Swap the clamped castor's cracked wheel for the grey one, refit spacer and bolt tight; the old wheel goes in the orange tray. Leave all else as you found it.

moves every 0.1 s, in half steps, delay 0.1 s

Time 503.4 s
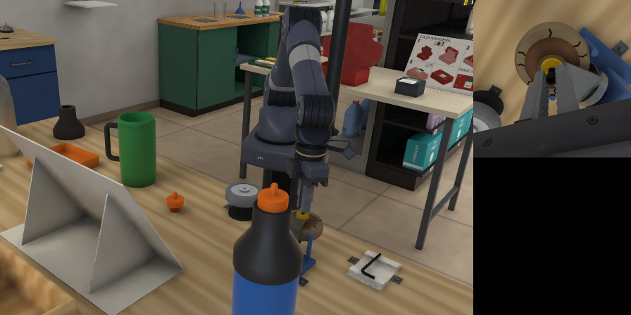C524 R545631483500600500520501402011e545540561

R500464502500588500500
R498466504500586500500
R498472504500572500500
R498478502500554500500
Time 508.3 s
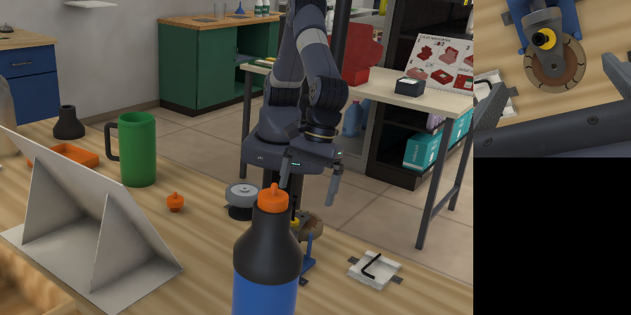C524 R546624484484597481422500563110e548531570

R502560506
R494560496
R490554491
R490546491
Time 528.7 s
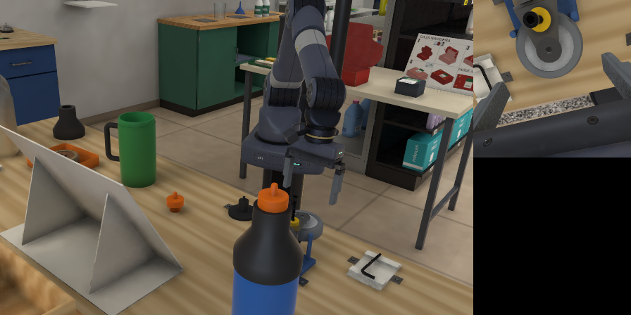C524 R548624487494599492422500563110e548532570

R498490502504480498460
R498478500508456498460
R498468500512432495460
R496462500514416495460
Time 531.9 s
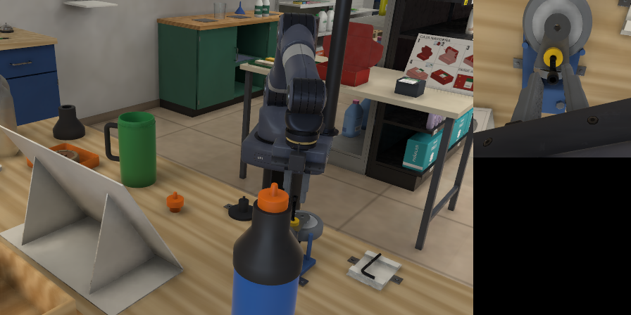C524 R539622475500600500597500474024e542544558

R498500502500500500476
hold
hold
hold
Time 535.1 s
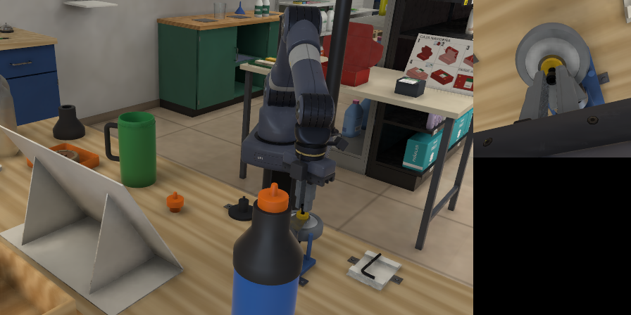C524 R545632483500600500571500429012e545540561

R500508502
hold
hold
R500500502500546500500
R500500502500590500500
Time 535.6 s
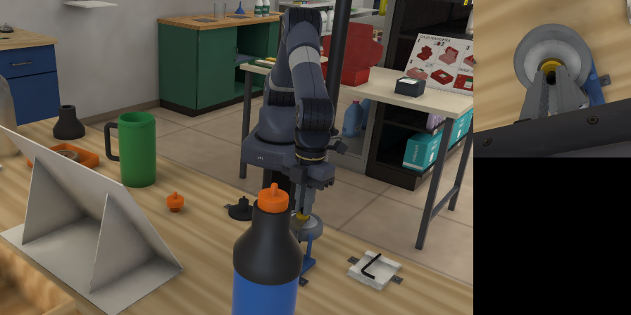C524 R546634483500600500571500429012e545541561

R500500502500606500500
R498500504500608502500
R498500504500610502500
R500500504500608500500
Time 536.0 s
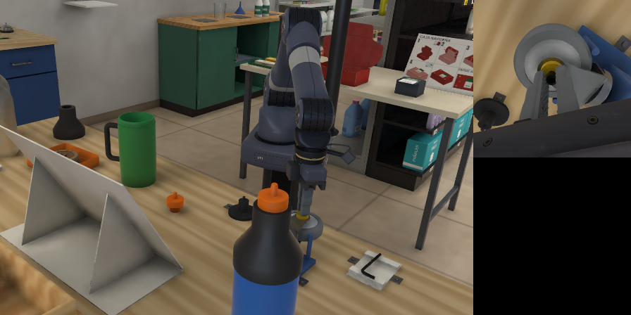C524 R546634483500600500506500400012e545540561

R500500504500608500500
R500500504500608500500
R500500504500608500500
R500500504502608500500
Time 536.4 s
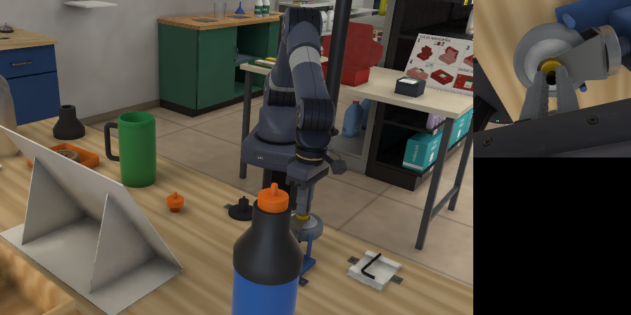C524 R546634483499600500431500427012e545540561

R500500504502608500500
R500500504500608500500
R500500504500608500500
R500498504500608500500
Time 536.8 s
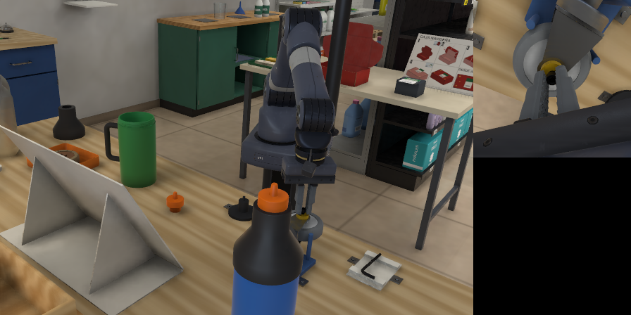C524 R545634483499600501400499499012e545541561

R500498504500608500500
R500498504500608500500
R500498504500606500500
R500498504500608500500
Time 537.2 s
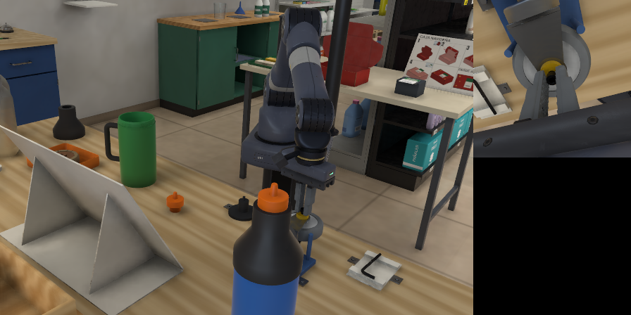C524 R545634483500600501431499572012e545541561

R500498504500608500500
R500498504500608500500
R500498504502608500500
R500498504502606500500
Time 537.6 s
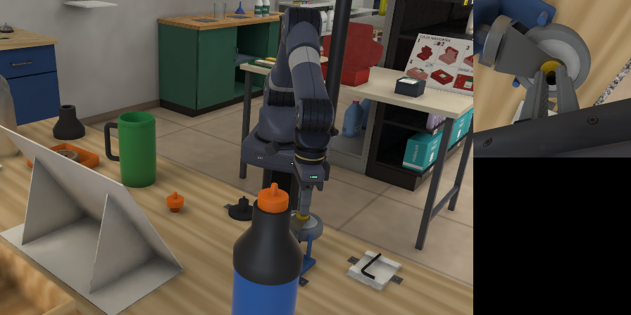C524 R545634483500600500505500600012e545540561

R500498504500608500500
R500498504500608500500
R500498504500608500500
R500498502500600500500
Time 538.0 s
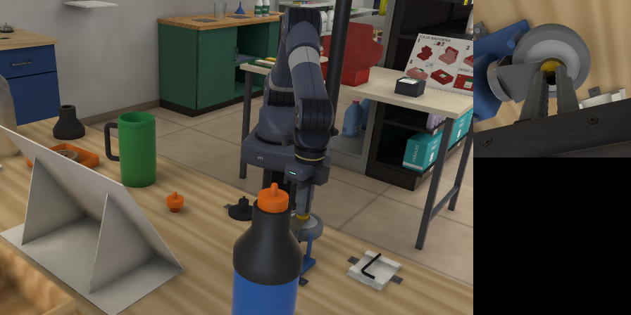C524 R545634483500600500575500566012e545540561

R500498502500562500500
hold
hold
hold
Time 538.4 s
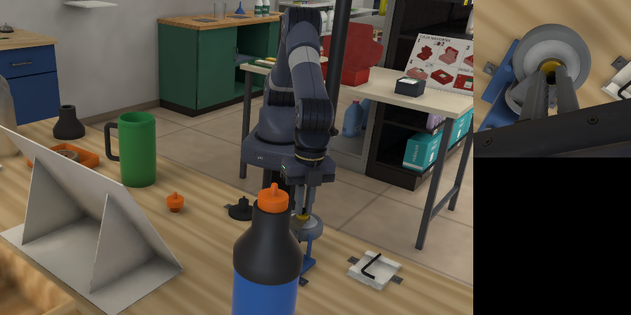C524 R545634483500600500597500523012e545540561

R500498502500500500510
R498500502500500500506
hold
hold
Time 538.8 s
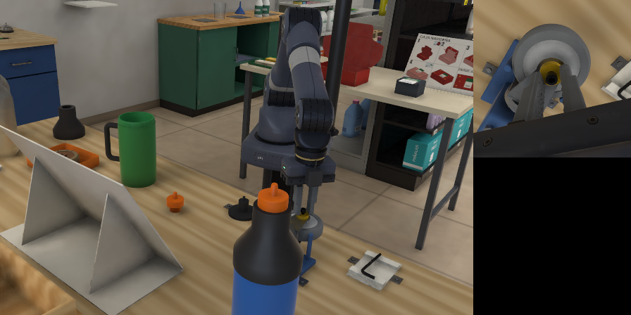C524 R546634483500600500597500523021e545541561

hold
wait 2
R500498502500454500500
R500498502500408500500
R498498502500392500500
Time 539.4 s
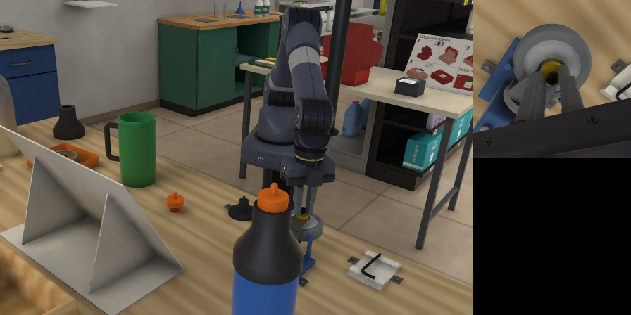C524 R545634483500600500593500536018e545541561

R498498502500390498500
R498498504500390498500
R500498504500390500500
R500498502500388500500
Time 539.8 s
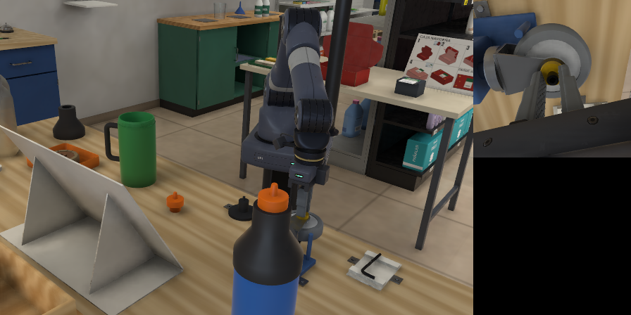C524 R545634483501600501537499593018e545541561

R500498502500390498500
R498498502500390498500
R498498502500388500500
R498498502500390500500
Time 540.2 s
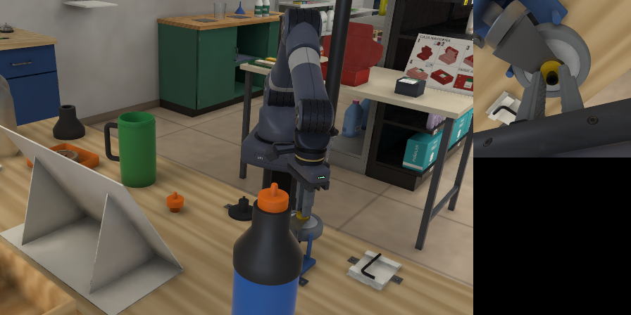C524 R545634483500600501456499590018e545541560

R498498502500390498500
R498498502498390498500
R500498502498390500500
R500498504500390500500
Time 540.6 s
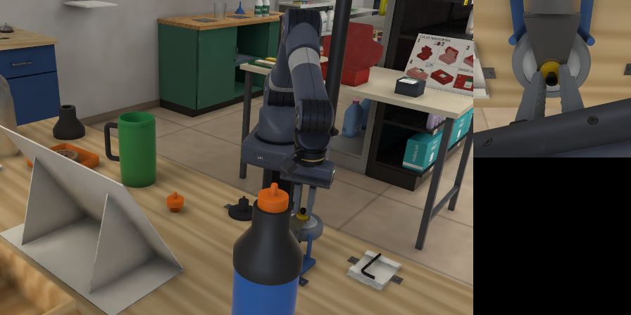C524 R545634483500600501404500527018e545541560

R500498504500390500500
R498498502500390500500
R498498502500388500500
R498498502500390498500
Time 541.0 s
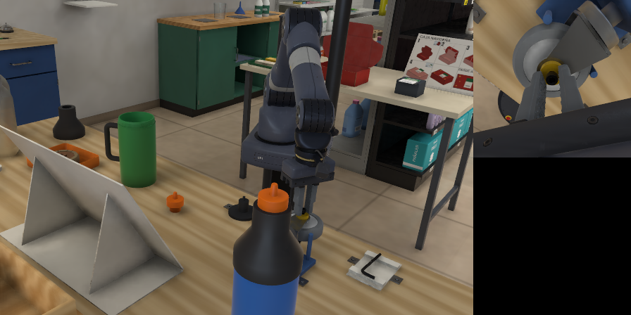C524 R545634483499600501415500447018e545541561

R500498502500390498500
R500498502500390500500
R500498502500388500500
R498498502498390500500
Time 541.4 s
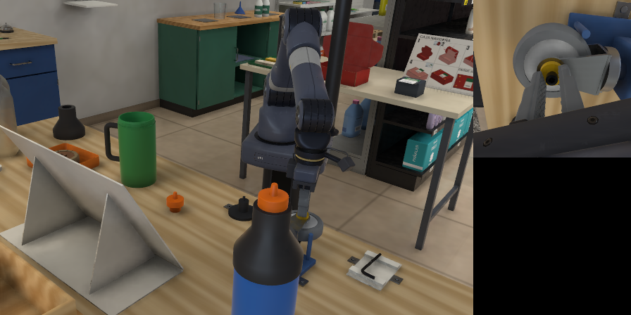C524 R545634483499600501482501402018e545541560

R498498502498390498500
R498498504500390498500
R498498502500388500500
R500498502498388500500
